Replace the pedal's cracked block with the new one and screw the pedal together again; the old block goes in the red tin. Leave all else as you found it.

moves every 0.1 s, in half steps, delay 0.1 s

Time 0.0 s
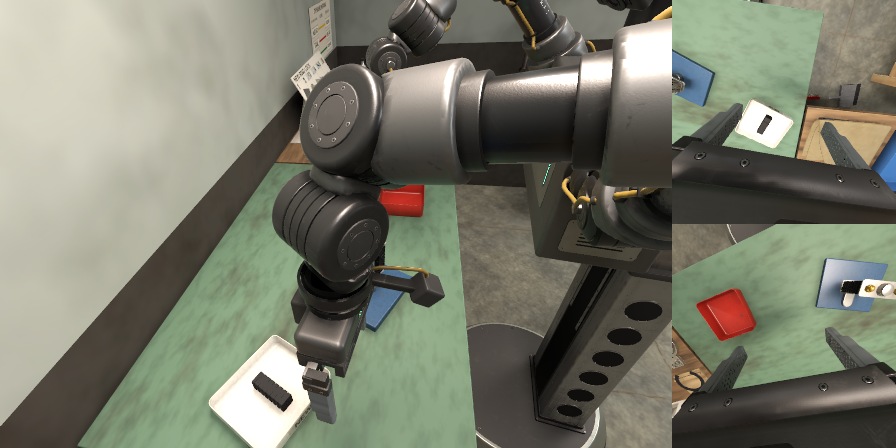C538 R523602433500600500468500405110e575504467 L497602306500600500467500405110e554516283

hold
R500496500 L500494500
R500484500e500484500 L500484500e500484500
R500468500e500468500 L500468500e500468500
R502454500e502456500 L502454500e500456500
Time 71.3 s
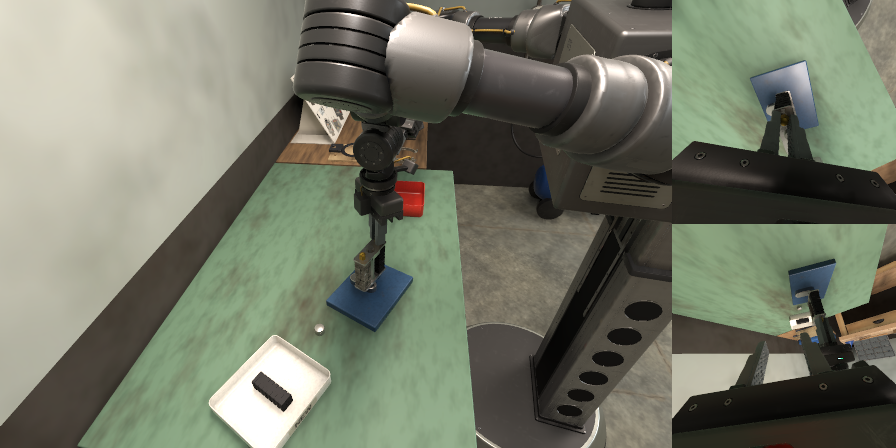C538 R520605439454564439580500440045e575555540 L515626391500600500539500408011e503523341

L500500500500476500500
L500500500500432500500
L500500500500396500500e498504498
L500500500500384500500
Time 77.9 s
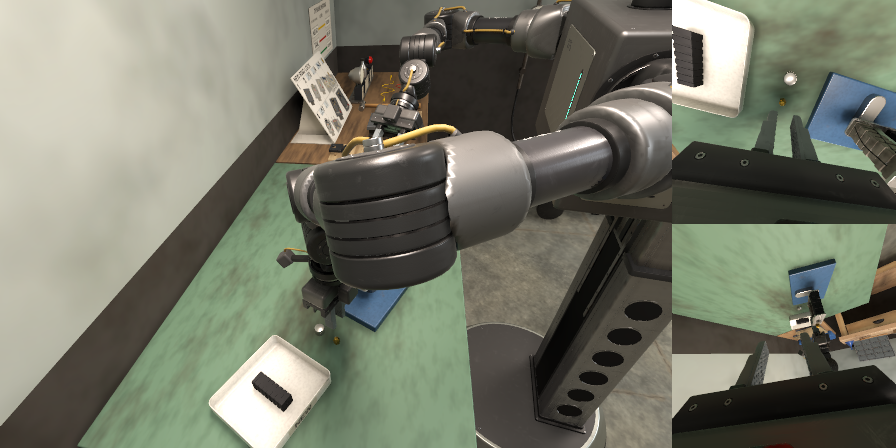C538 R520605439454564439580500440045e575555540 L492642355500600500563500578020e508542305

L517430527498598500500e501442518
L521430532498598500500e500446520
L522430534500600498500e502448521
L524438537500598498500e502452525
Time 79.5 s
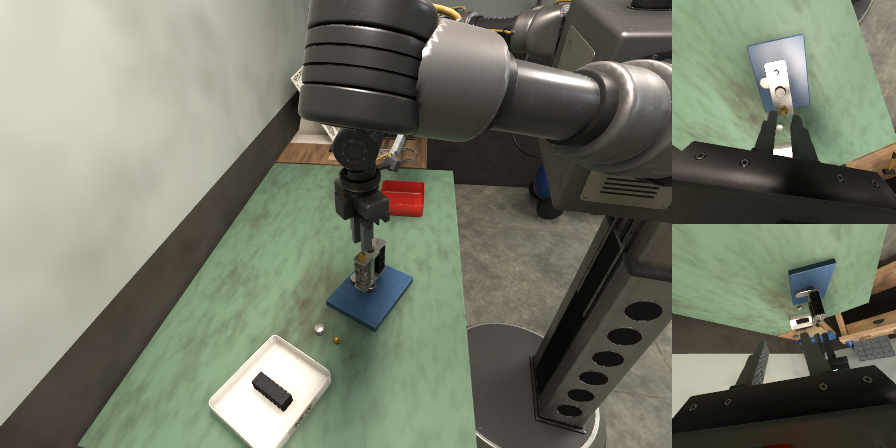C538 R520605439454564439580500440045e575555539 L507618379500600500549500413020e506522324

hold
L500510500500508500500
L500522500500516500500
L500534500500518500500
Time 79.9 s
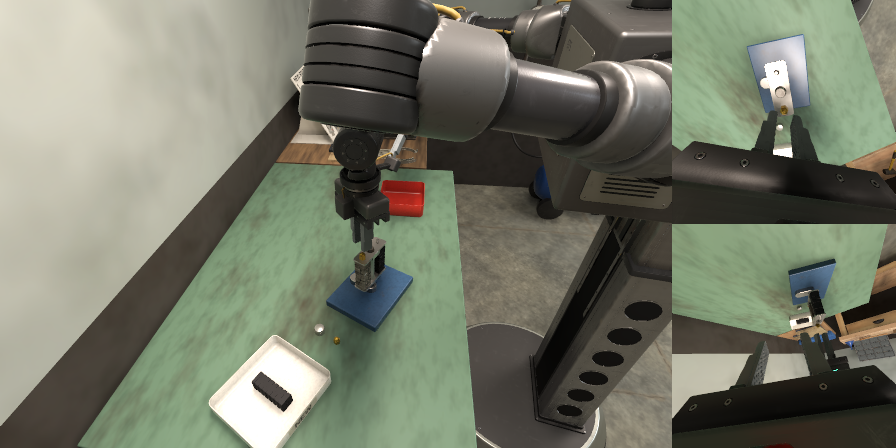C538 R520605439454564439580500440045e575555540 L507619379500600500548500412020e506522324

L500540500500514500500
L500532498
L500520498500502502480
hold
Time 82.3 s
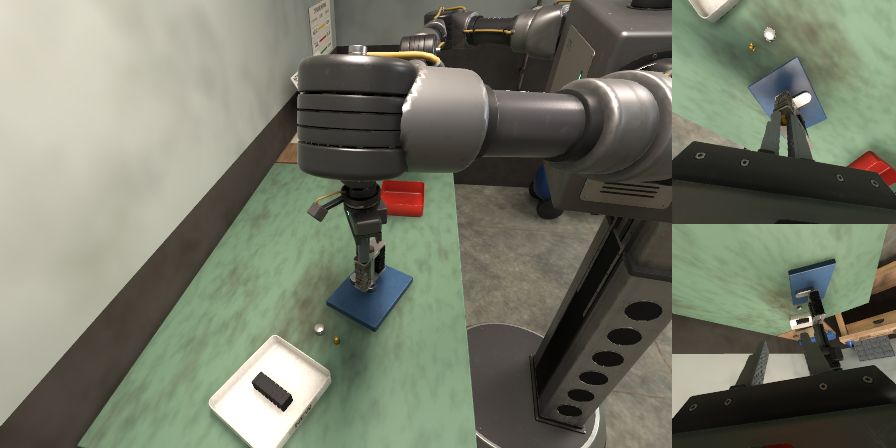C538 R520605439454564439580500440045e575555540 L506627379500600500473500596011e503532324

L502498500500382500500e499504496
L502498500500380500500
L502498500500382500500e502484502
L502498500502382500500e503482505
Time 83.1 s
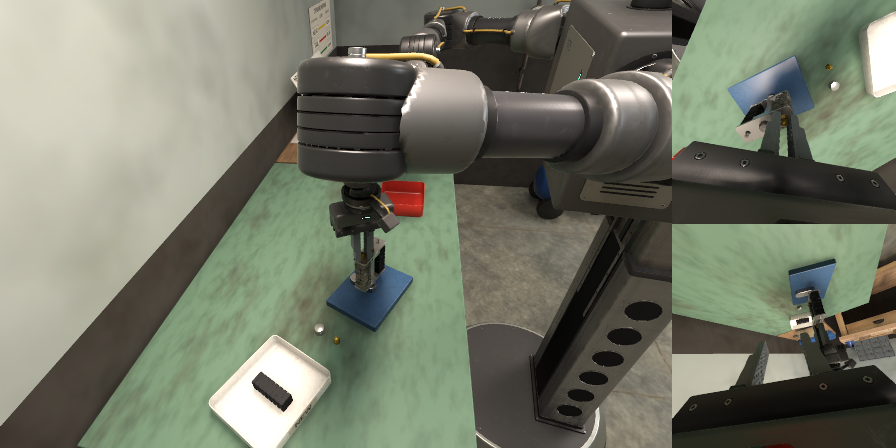C538 R520605439454564439580500440045e575555540 L506627379500600500407500464011e503533324

L500498500502388500500
L500498500500428500500
L500498500500470500500
hold
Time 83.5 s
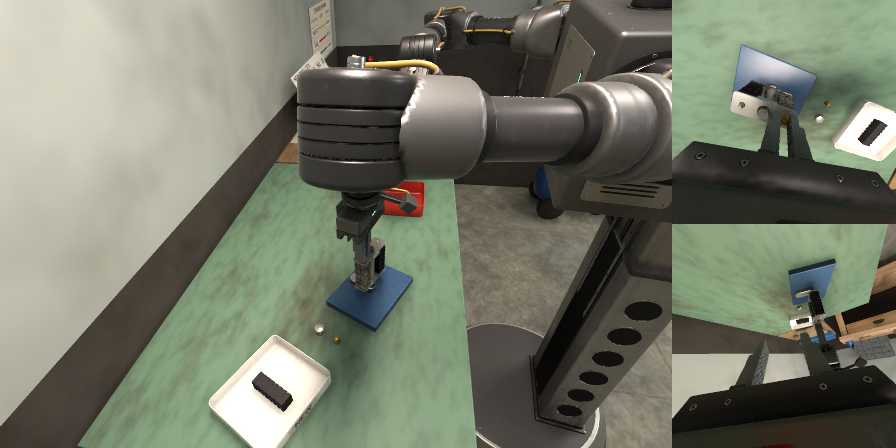C538 R520605439454564439580500440045e575555540 L507627379500600500454500411011e503534323

hold
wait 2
L500498500500500500510
L500498500500500500506
hold
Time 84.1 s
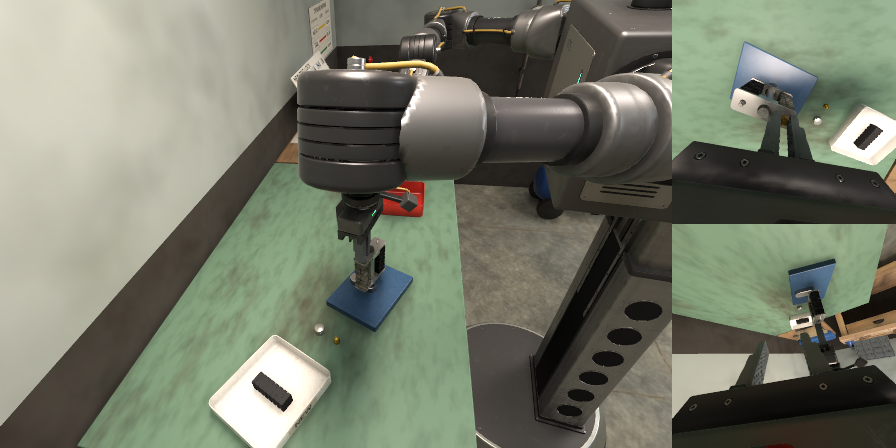C538 R520605439454564439580500440045e575555540 L506627379500600500456500410016e503534323

L502500500
L502498500500526500500e501490504
L502496500500572500500
L500494500500610500500
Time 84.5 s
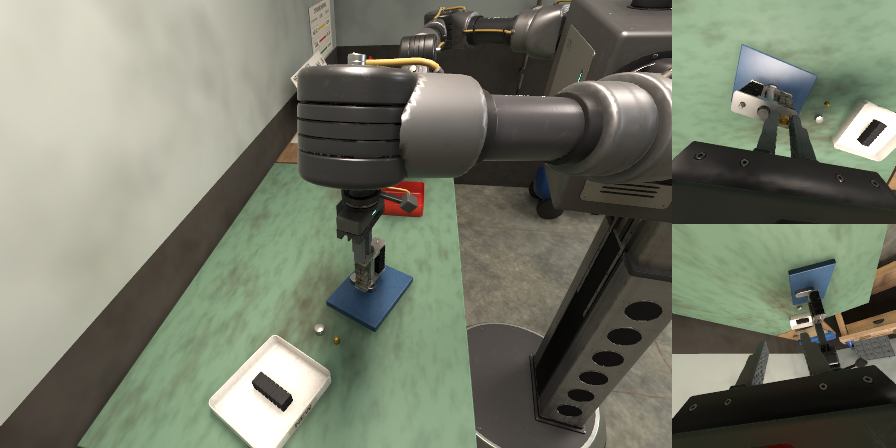C538 R520605439454564439580500440045e575555539 L507626379500600500446500416017e503534324

L500494498500622500500e502490498
L500496498500624500500
L500498500500624500500
L500500500500624500500e501492504
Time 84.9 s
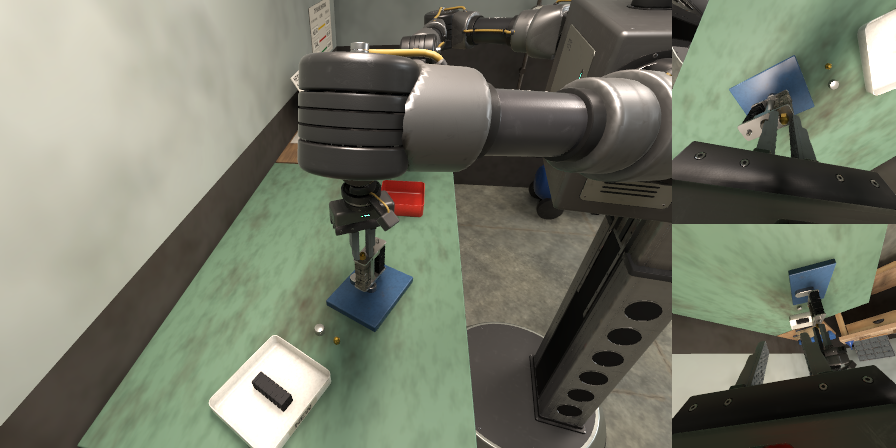C538 R520605439454564439580500440045e575555540 L507625379500600500401500486017e504531323

L500500500500624500500
L500498500500624500500
L500498500500624500500e503488509
L500498500500624502500
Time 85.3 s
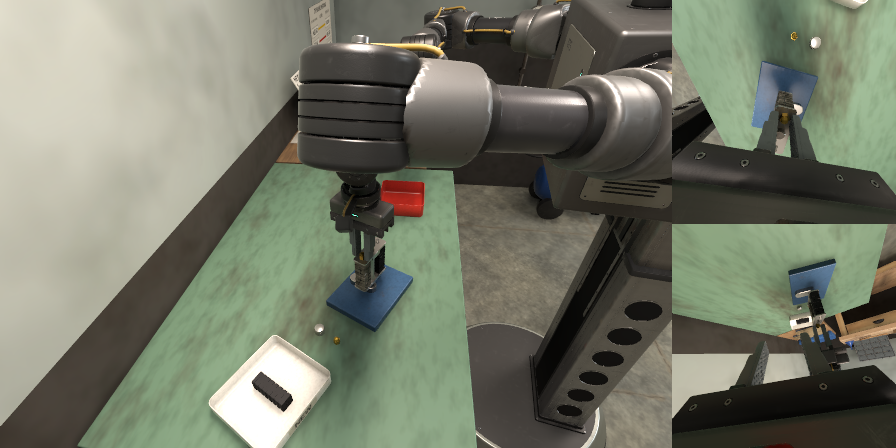C538 R520605439454564439580500440045e575555540 L507625379500600500425500566017e504530324

L500500500500626502500
L500500500500624500500
L500500500500624500500e501490504
L500500500500626500500
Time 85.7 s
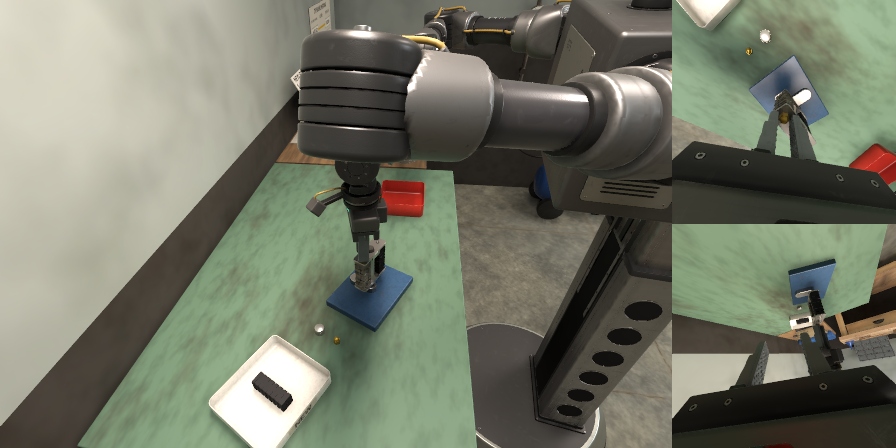C538 R520605439454564439580500440045e575555540 L507625379500600500502500600017e504529325

L500500500500626500500
L500500500500624500500
L500500500500622500500e501490504
L500500500500624500500
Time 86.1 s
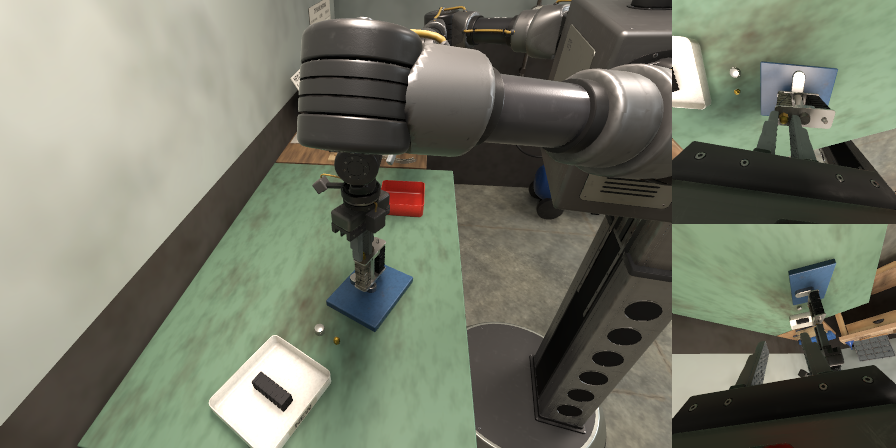C538 R520605439454564439580500440045e575555540 L506625379500600500579500562017e504527325

L502500500500624500500
L502500500500624500500e502490502
L500500500500624500500
L500504500500624500500
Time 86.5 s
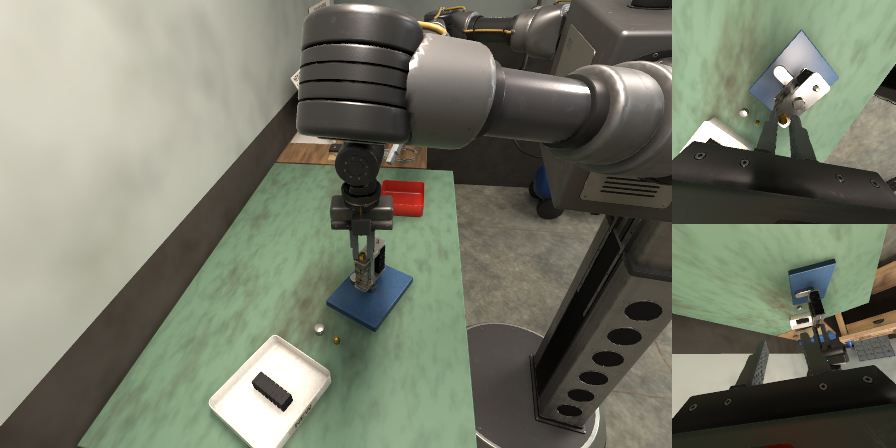C538 R520605439454564439580500440045e575555539 L507625379500600500598500480017e504525326

L500506500500624500500e501494506
L500506500500598500500
L500502500500552500500
hold
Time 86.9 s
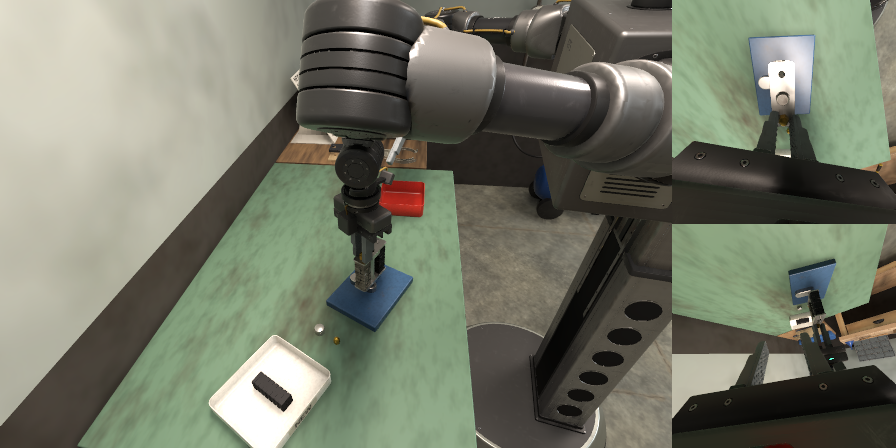C538 R520605439454564439580500440045e575555540 L507626379500600500558500418017e505524327

hold
hold
L500500500500500500483
hold
hold
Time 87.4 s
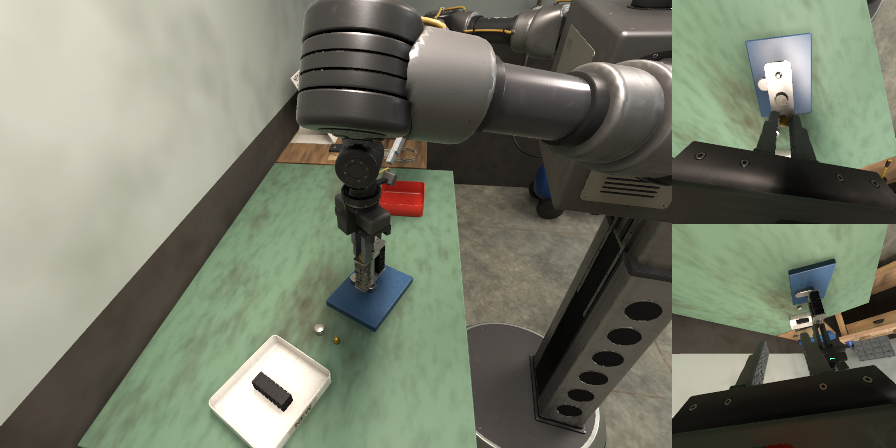C538 R520605439454564439580500440045e575555540 L507626379500600500556500417016e505524327

hold
hold
hold
L500500500500474500500
L500500500500428500500
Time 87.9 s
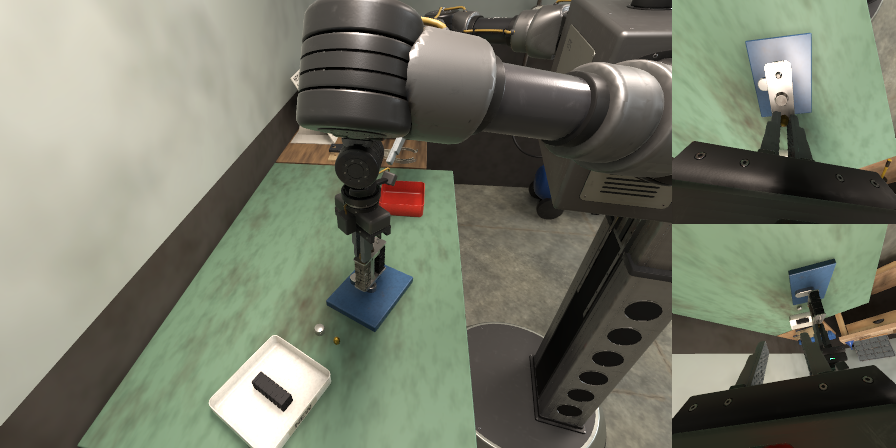C538 R520605439454564439580500440045e575555540 L507626379500600500557500418011e504524327

L500500500500390500500
L500500500500376500500e499506496
L500500500500374500500
L500500498500376500500
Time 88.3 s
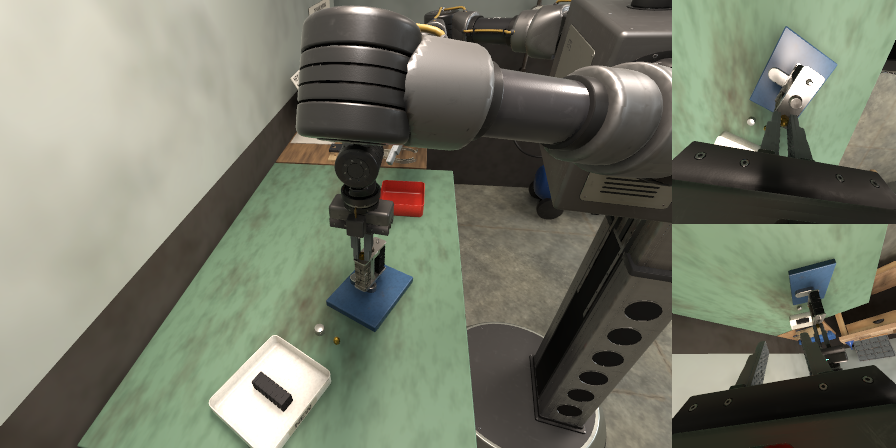C538 R520605439454564439580500440045e575555540 L507626379500600500598500478011e504526327

L500500498500376500500e499506496
L500500498500376500500
L502500498500378500500
L502500500500376500500e499506496
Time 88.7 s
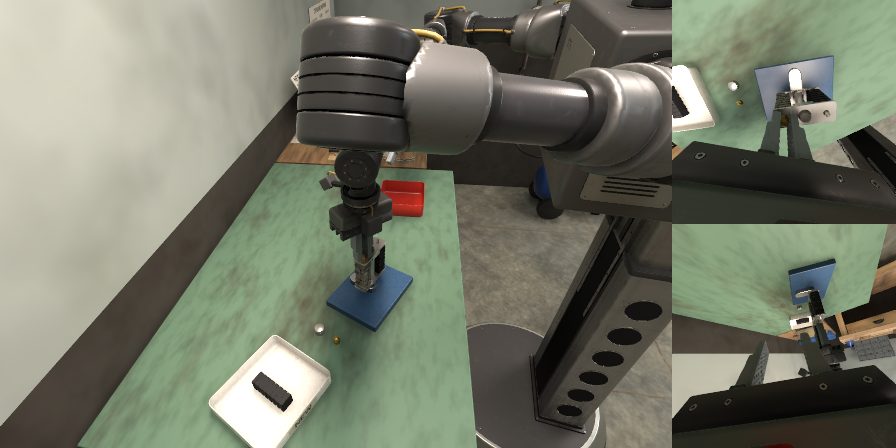C538 R520605439454564438580500440045e575555540 L506626379500600500580500560011e504527326

L502500500500376500500
L502500500500376500500
L502500500500376500500e499506496
L502500500500374500500
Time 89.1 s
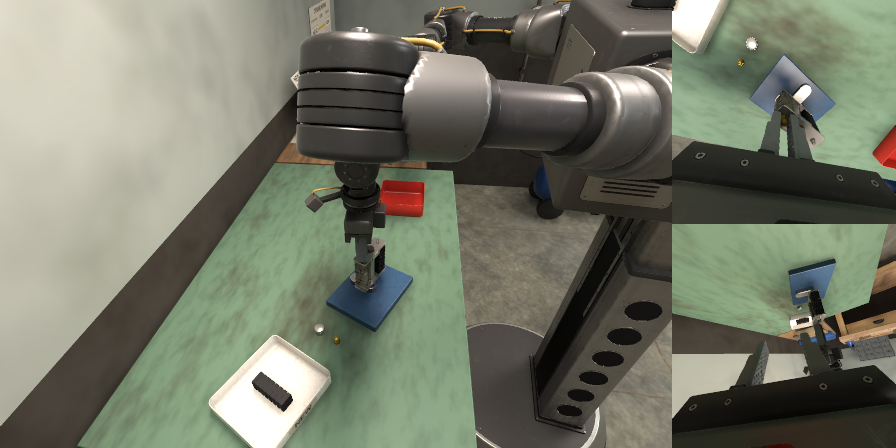C538 R520605439454564439580500440045e575555540 L506626379500600500505500600011e504529325

L502500500500376500500
L502500500500376500500e499508496
L502500500500376500500
L502500500500376500500
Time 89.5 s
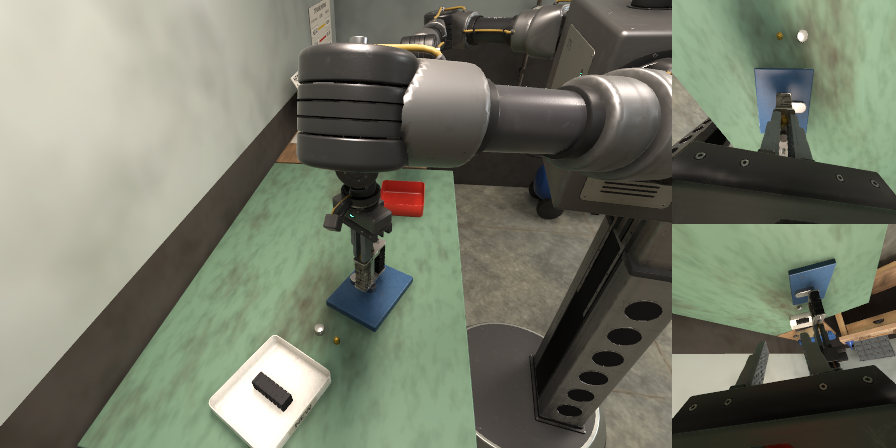C538 R520605439454564439580500440045e575555539 L506626379500600500427500568011e504530324

L502500500500374500500e499504496
L502500500500374500500
L502500500500376500500
L502498500502376500500e501506496
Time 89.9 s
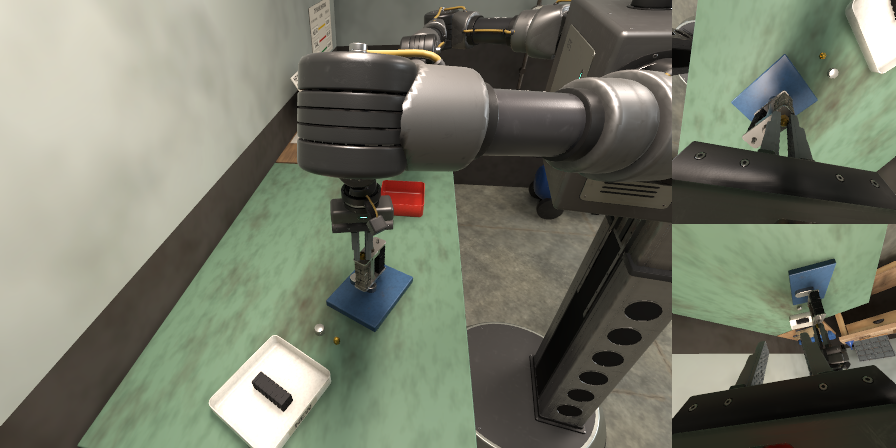C538 R520605439454564439580500440045e575555539 L507626379500600500401500487011e503532324

L500498500502376500500
L500498500502376500500
L500498500500404500500
L500500500500446500500
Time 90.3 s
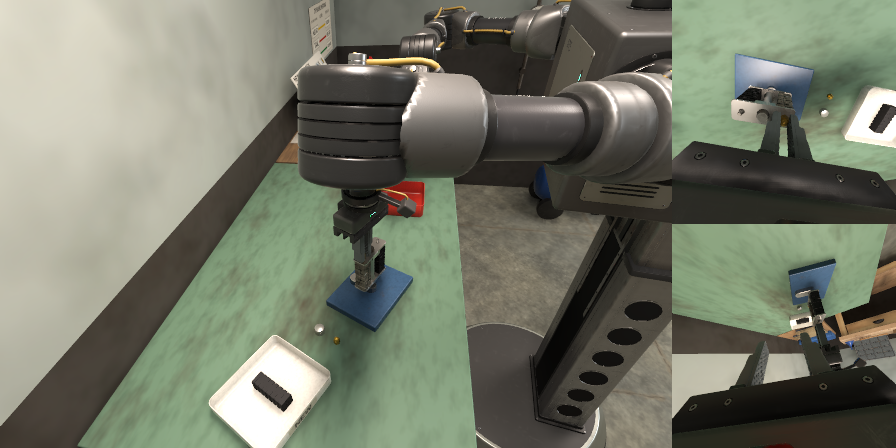C538 R520605439454564439580500440045e575555540 L507626379500600500444500417011e503533323

hold
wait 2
L500500500500500500510
L500500500500500500506
hold
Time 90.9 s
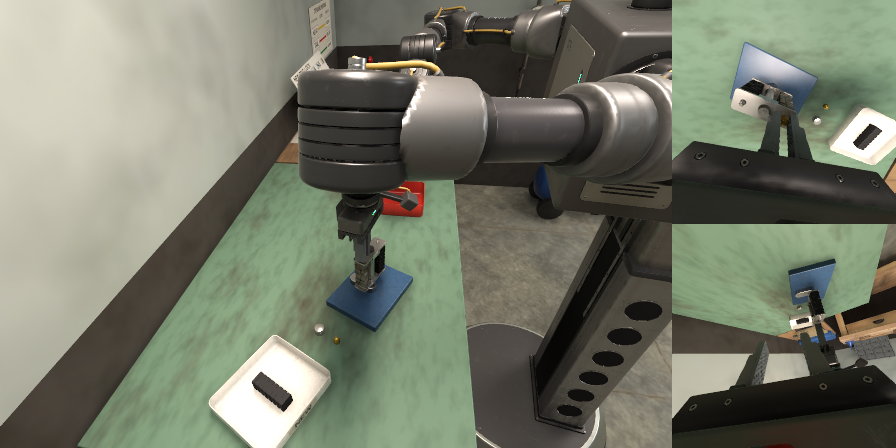C538 R520605439454564439580500440045e575555540 L507626379500600500456500410011e503534323

hold
L500498500500526500500e501490504
L500494500500574500500
L502492500500610500500
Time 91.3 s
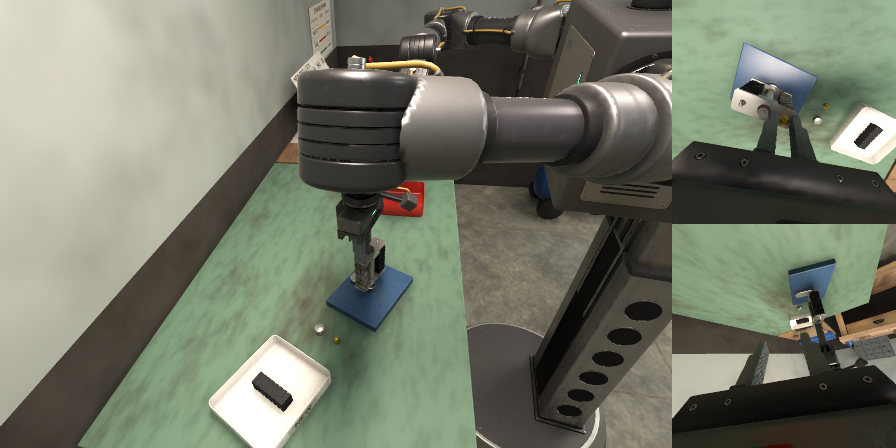C538 R520605439454564439580500440045e575555539 L506626379500600500451500413017e503534323

L502494500500624500500e502490500
L500498500500624500500
L500500500500624500500
L500500500500624500500e501490504
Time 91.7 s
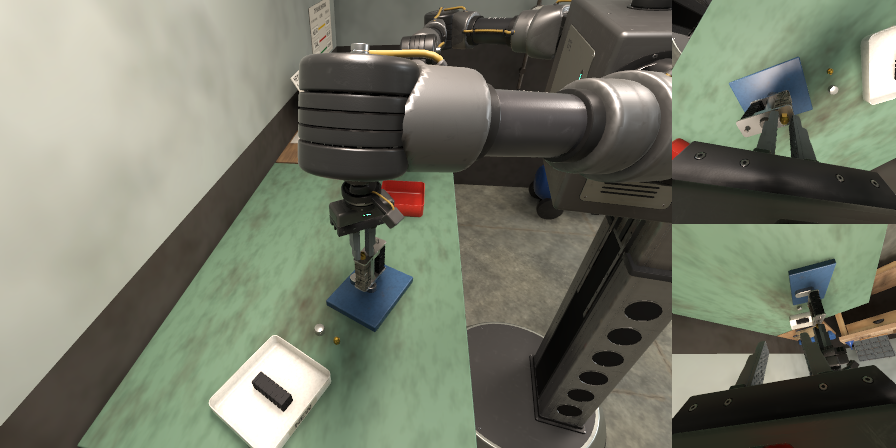C538 R520605439454564439580500440045e575555540 L507625379500600500403500475017e504532324

L500500500500626500500
L500498500500624500500
L500500500500622500500e501492504
L500500500500624502500
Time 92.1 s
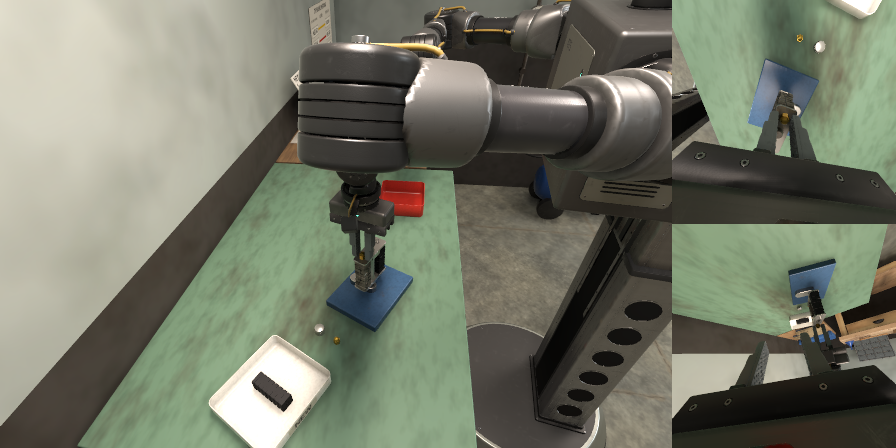C538 R520605439454564439580500440045e575555540 L507625379500600500419500558017e504530324

L500500500500624502500
L500500500500626500500e501492504
L500500500500624500500
L500500500500624500500
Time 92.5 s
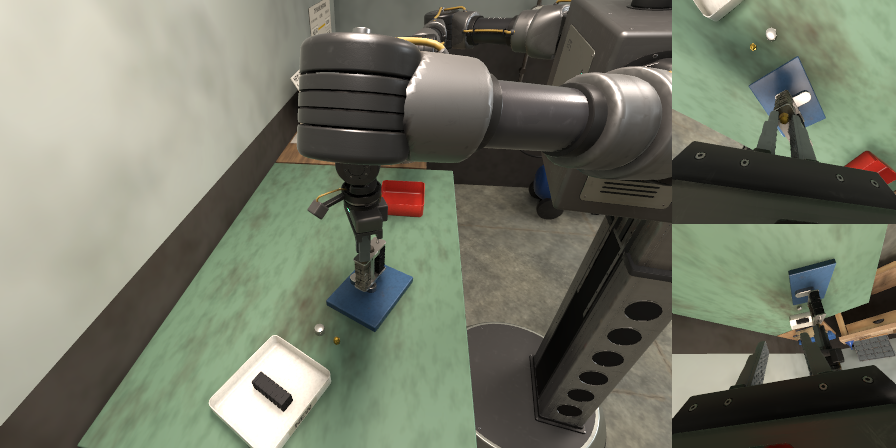C538 R520605439454564439580500440045e575555540 L507625379500600500492500600017e504529325

L500500500500624500500e501492504
L500500500500624500500
L500498500500624500500
L500500500500624500500e502492502
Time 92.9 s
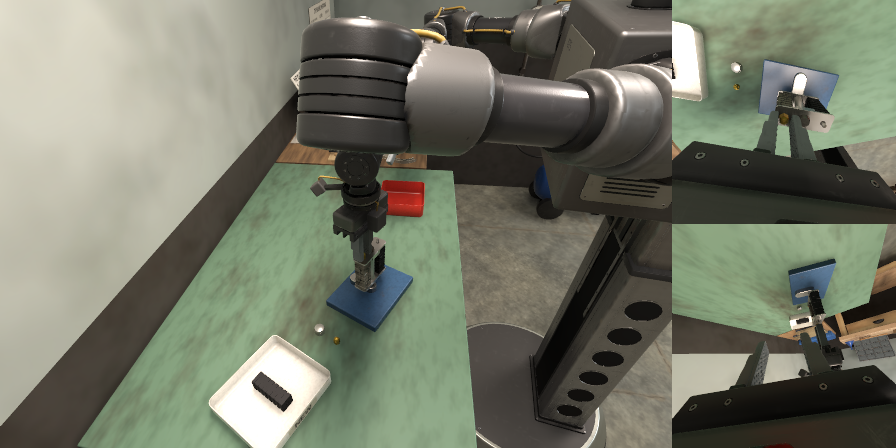C538 R520605439454564439580500440045e575555540 L507625379500600500571500570017e504527326

L500500500500624500500
L500500500500624500500
L500502500500624500500e501492504
L500504500500624500500
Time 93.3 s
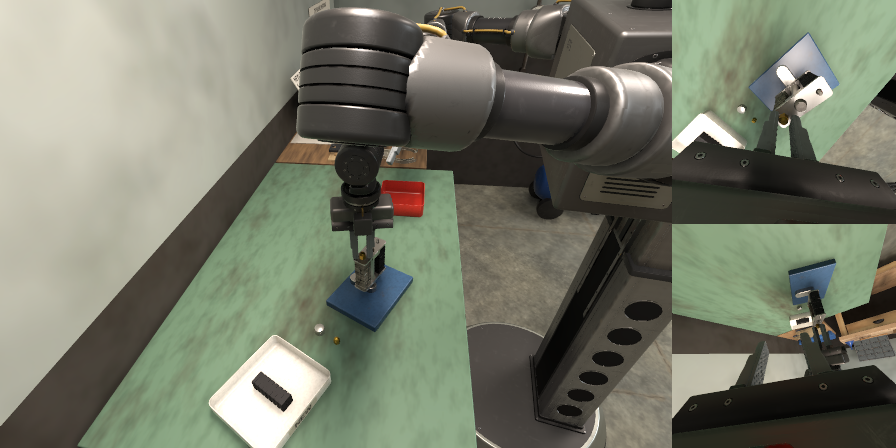C538 R520605439454564439580500440045e575555540 L507625379500600500600500490017e504526326

L500506500500624500500
L502504500500598500500
L500502498500552500500
hold
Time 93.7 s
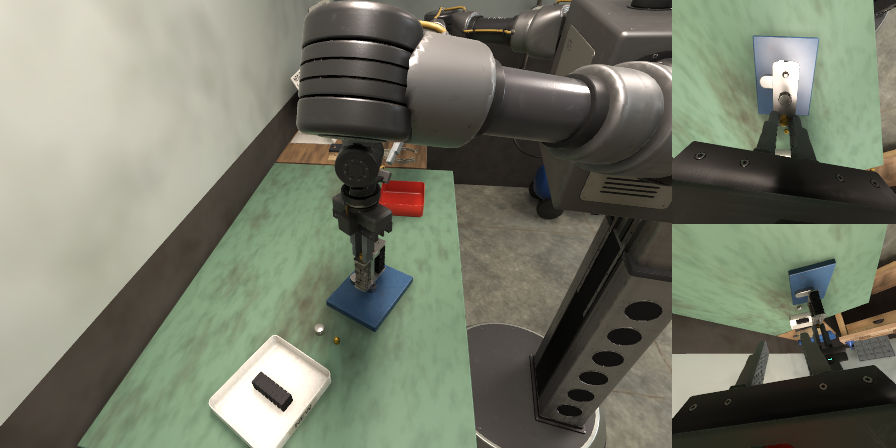C538 R520605439454564439580500440045e575555540 L507626379500600500562500421017e504525327

L500500500
hold
L500500500500498500483
L500500500
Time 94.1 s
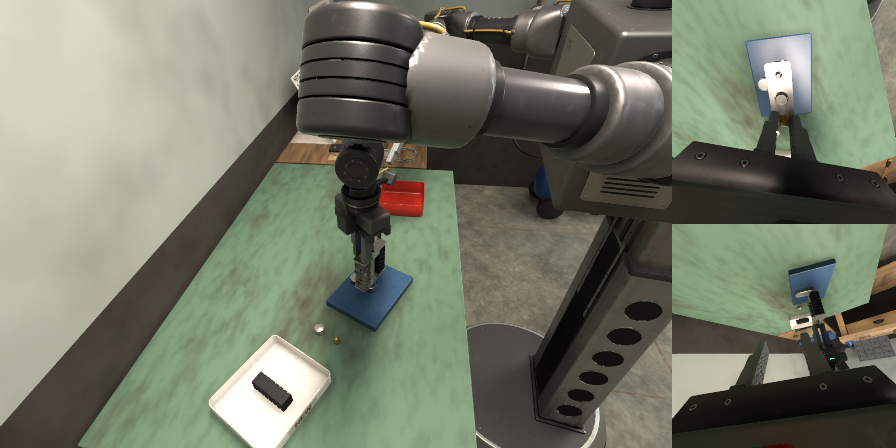C538 R520605439454564439580500440045e575555540 L507626379500600500556500417017e504525327

L500500500500500500500
hold
L500500500500492500500
L500500500500452500500e500498500
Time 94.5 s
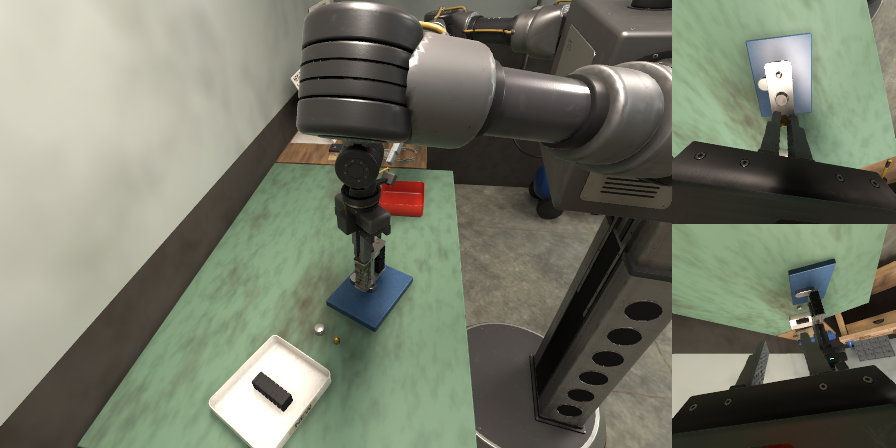C538 R520605439454564439580500440045e575555540 L507626379500600500556500417011e504525327

L500500500500406500500
L500500500500382500500
L500500500500376500500e498506498
L500500500500374500500
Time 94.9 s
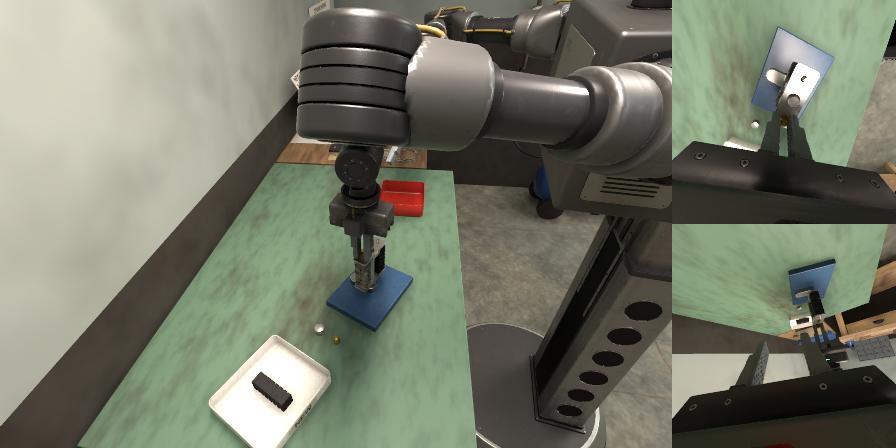C538 R520605439454564439580500440045e575555540 L507626379500600500594500467011e504526326

L500500500500376500500
L500500500500376500500e499506494
L502500500500378500500
L502500500500376500500
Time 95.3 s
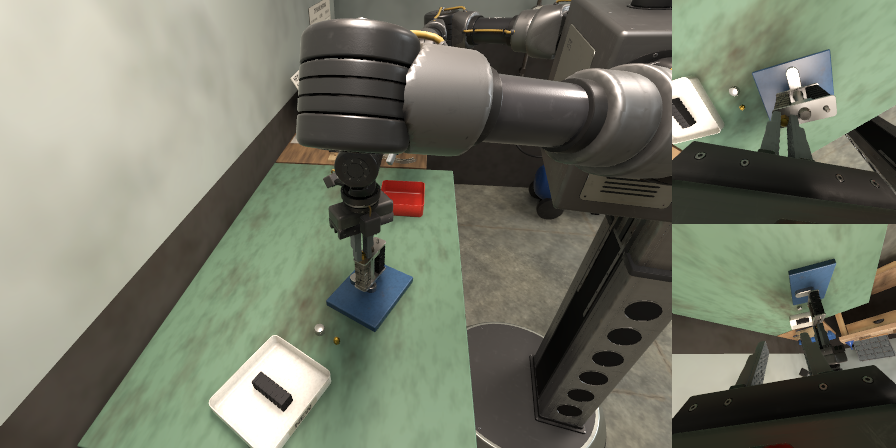C538 R520605439454564439580500440045e575555540 L506626379500600500586500551011e504527326

L502500500500376500500e499506496
L502500500500374500500
L502500500500376500500
L502500500500376500500e499506496
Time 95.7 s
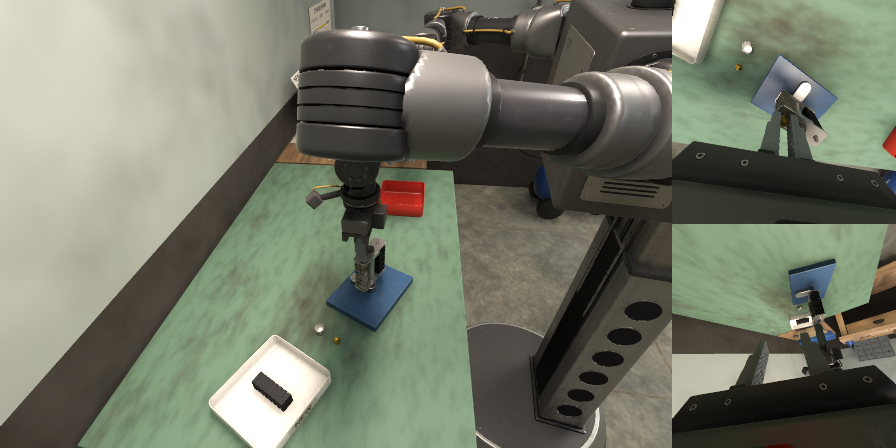C538 R520605439454564439580500440045e575555540 L506626379500600500516500599011e504529325

L502500500500376500500
L502500500500376500500
L502500500500374500500e499506496
L502500500500374500500
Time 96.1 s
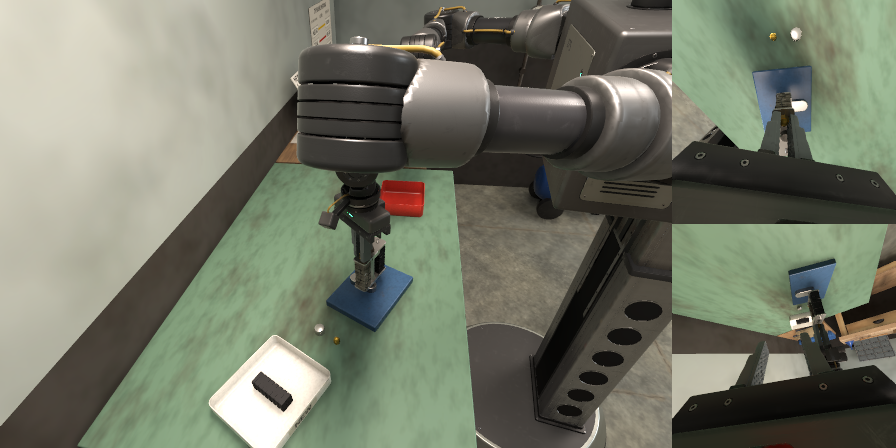C538 R520605439454564439580500440045e575555540 L506626379500600500435500576011e503531324

L502500500500376500500
L502500500500376500500e499508496
L502500500500376500500
L502500500500376500500e500502500
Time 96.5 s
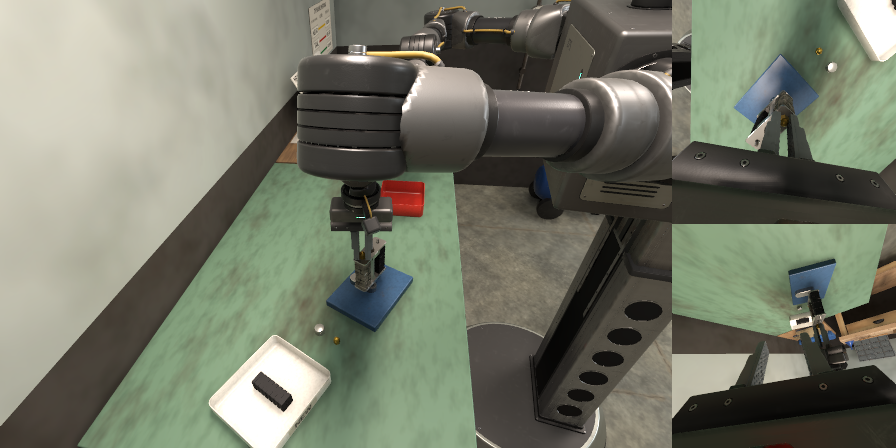C538 R520605439454564439580500440045e575555539 L506626379500600500400500498011e503532324

L500500500502376500500
L500500500502376500500
L500500500500384500500
L500500500500424500500
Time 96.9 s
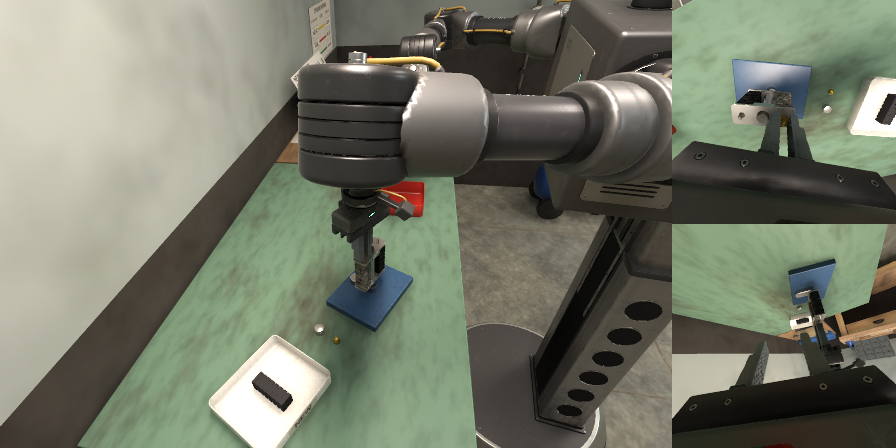C538 R520605439454564439580500440045e575555540 L507626379500600500437500423011e503533323

hold
L500500500500494500500
hold
hold
L500500500500500500510
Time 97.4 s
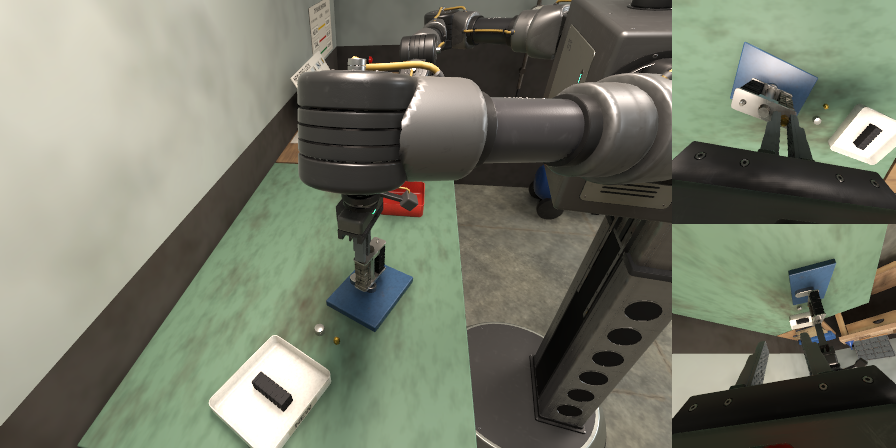C538 R520605439454564439580500440045e575555540 L507626379500600500456500410011e503534323

L500500500500500500506
hold
hold
L502498500500526500500e500490498
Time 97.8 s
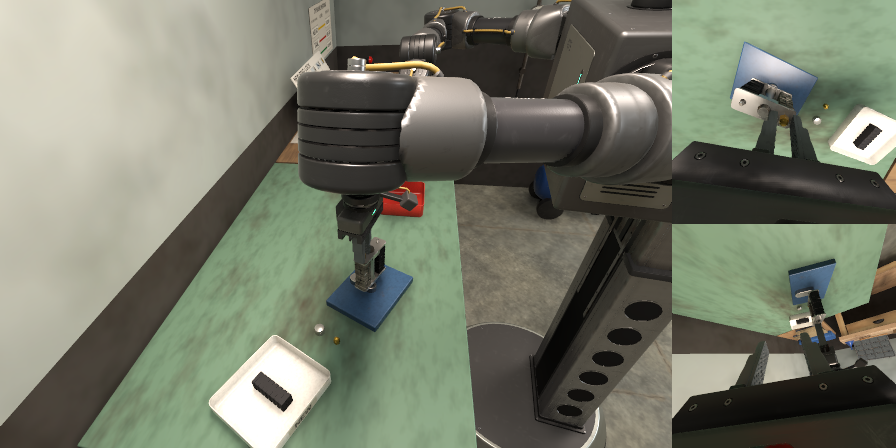C538 R520605439454564439580500440045e575555539 L506626379500600500456500410017e503534323

L502496500500572500500
L500494500500610500500
L500496500500622500500e502488500
L500496500500626500500
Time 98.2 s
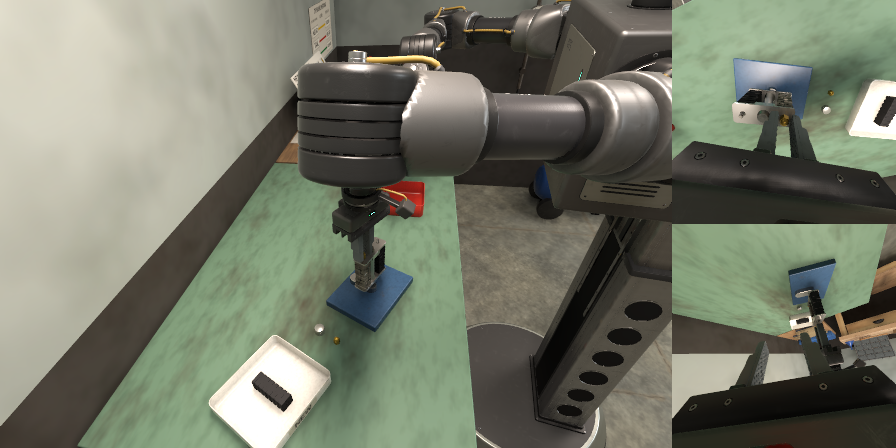C538 R520605439454564439580500440045e575555540 L507626379500600500423500436017e503533323

L500498500500624500500
L500500500500624500500e501492504
L500500500500624500500
L500500500500624500500
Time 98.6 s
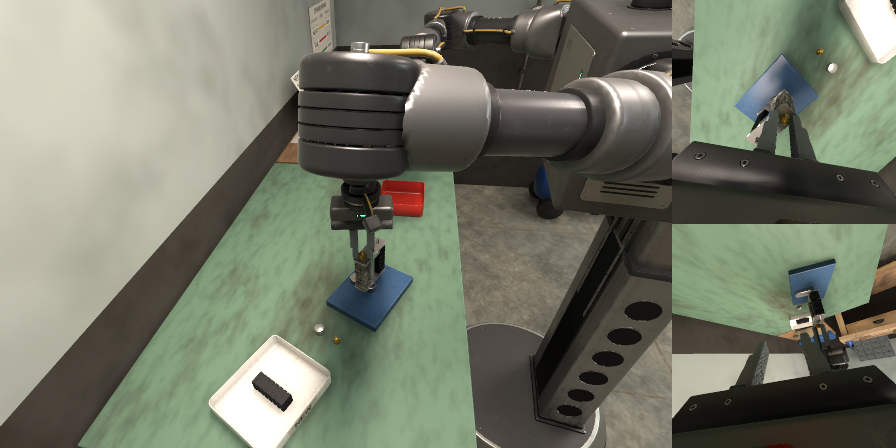C538 R520605439454564439580500440045e575555540 L507625379500600500402500518017e504531324

L500500500500624500500e501490504
L500500500500624500500
L500498500500624500500
L500500500500624500500
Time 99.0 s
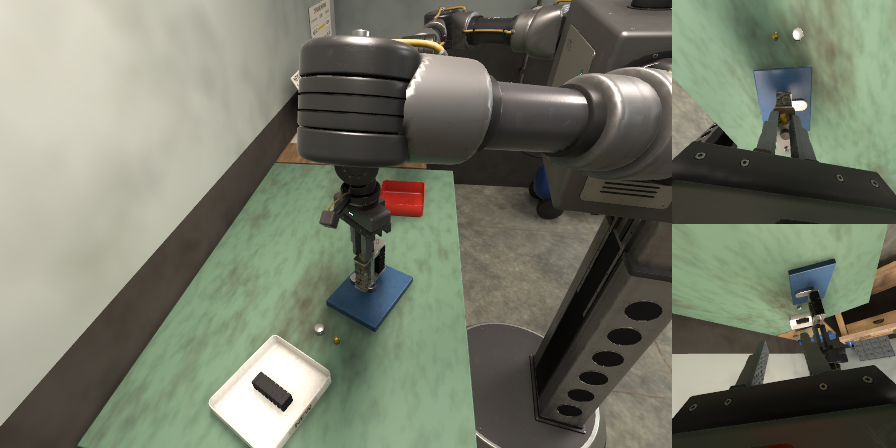C538 R520605439454564439580500440045e575555540 L507625379500600500451500587017e504529325

L500500500500624500500e501490504
L500500500500624500500
L500498500500624500500
L502500500502626500500
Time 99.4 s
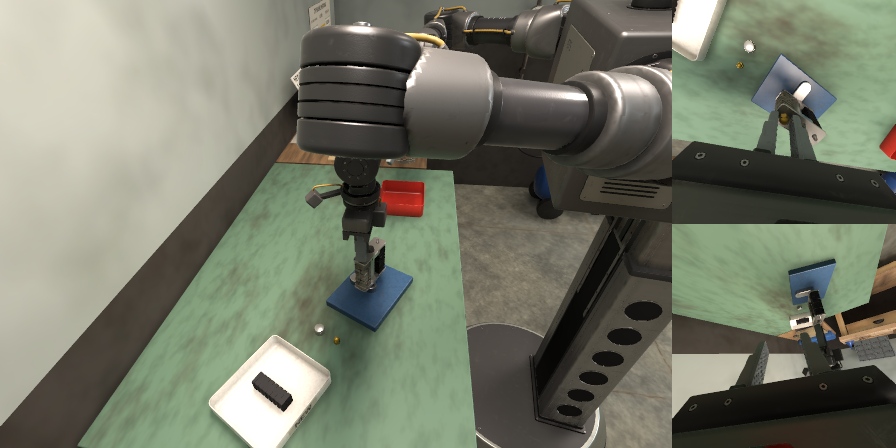C538 R520605439454564439580500440045e575555540 L506625379500600500534500594017e504528325

L500500500502624500500e502492500
L500500500500624500500
L500498500500624500500
L500500500500626500500e502492502
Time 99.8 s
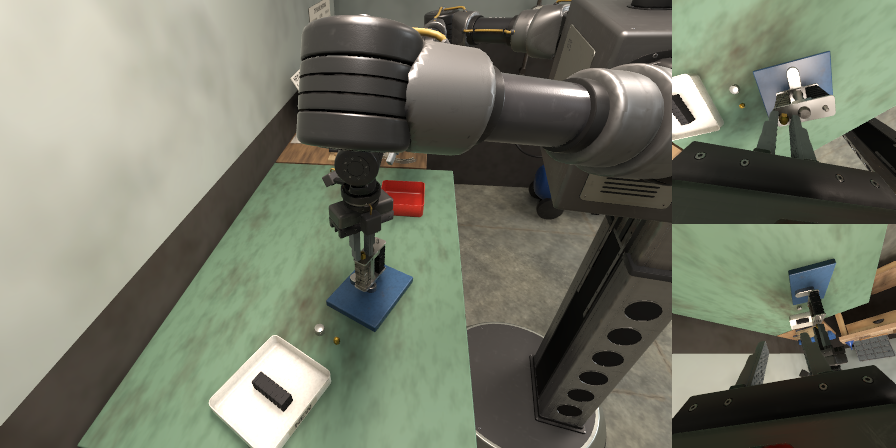C538 R520605439454564439580500440045e575555540 L507625379500600500594500534017e504526326

L500502500500624500500
L500502500500624500500
L500504500500624500500e501492506
L500504500500598500500
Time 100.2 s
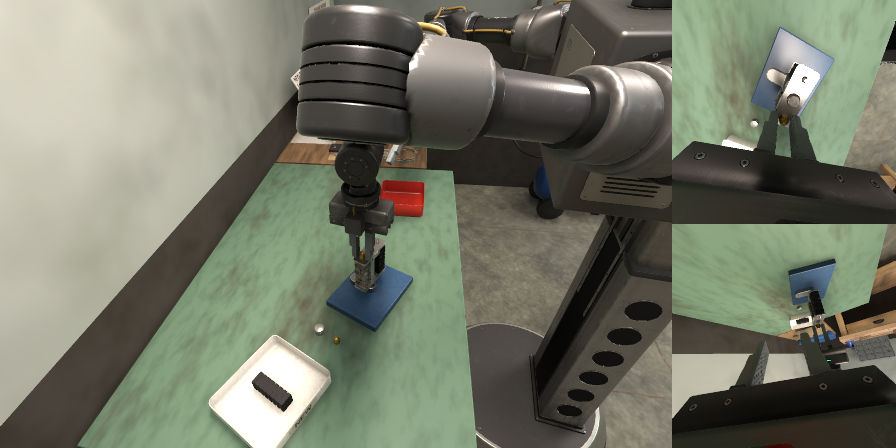C538 R520605439454564439580500440045e575555540 L507626379500600500586500450017e504526326

L500502500500554500500
hold
hold
hold
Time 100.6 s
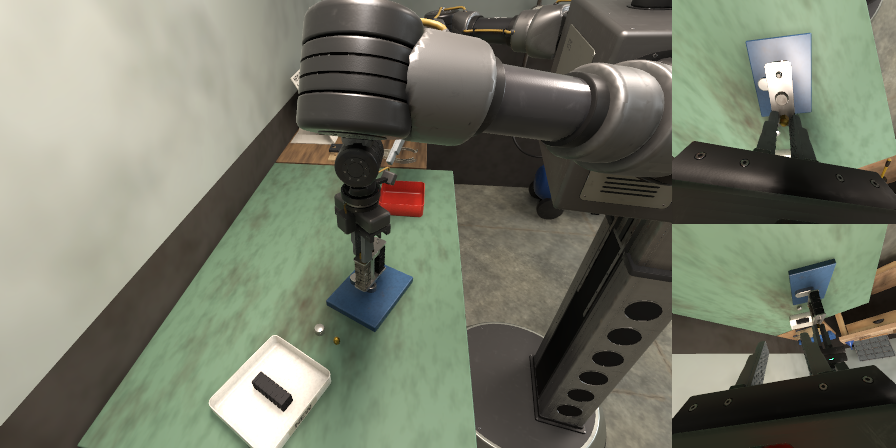C538 R520605439454564439580500440045e575555540 L507626379500600500555500417017e504524327

L500500500500500500483
hold
hold
hold
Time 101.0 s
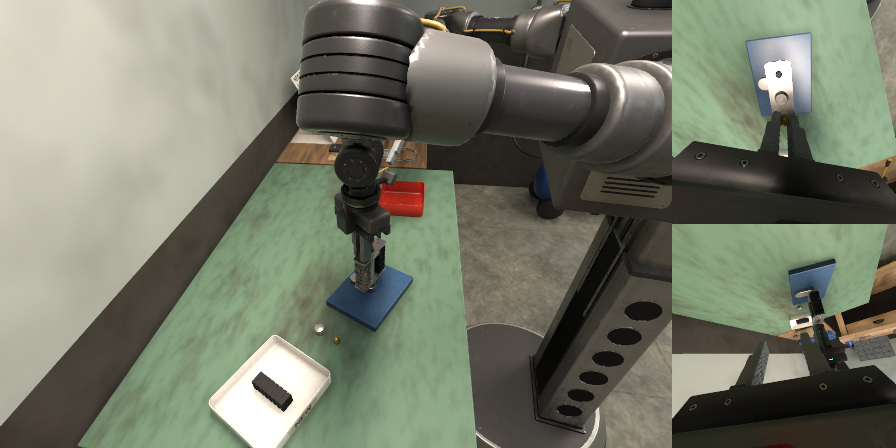C538 R520605439454564439580500440045e575555540 L506626379500600500556500417011e504525327

L502500500500474500500
L502500500500426500500
L502500500500390500500e499506496
L502500500500378500500
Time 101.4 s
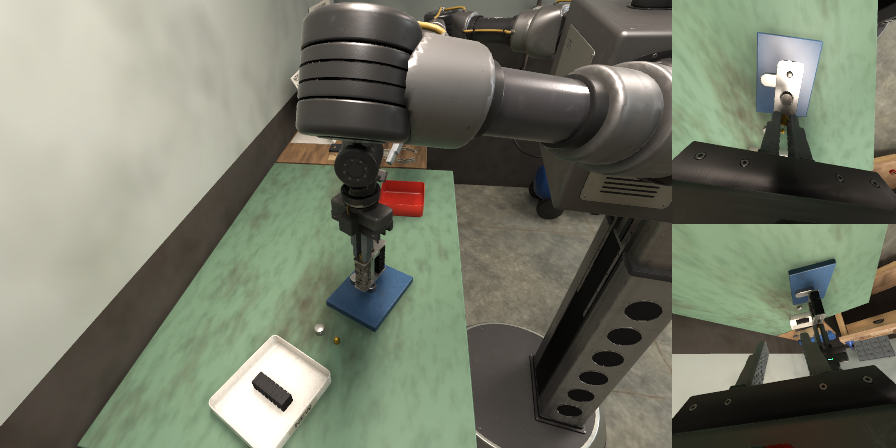C538 R520605439454564439580500440045e575555540 L506626379500600500580500439011e504525327

L502500500500378500500
L502500500500376500500e499506496
L502500500500376500500
L500500500500376500500
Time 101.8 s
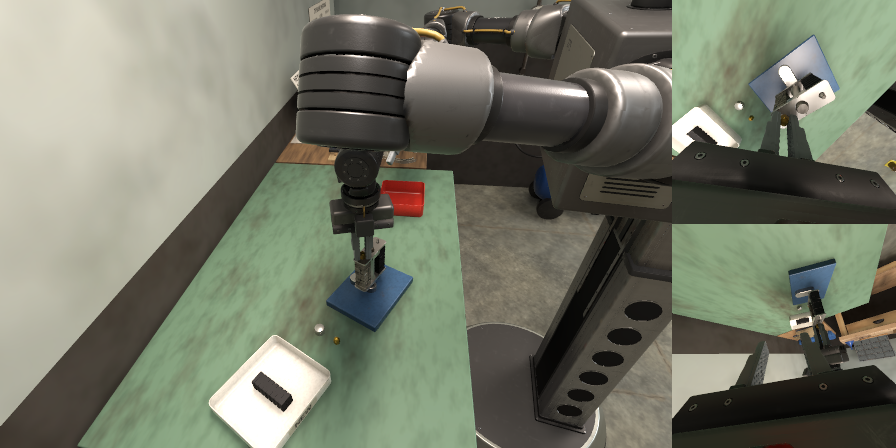C538 R520605439454564439580500440045e575555540 L507626379500600500598500521011e504527326

L500500500500376500500e499506496
L500500500500374500500
L500500500500374500500
L500500500500376500500e499506494
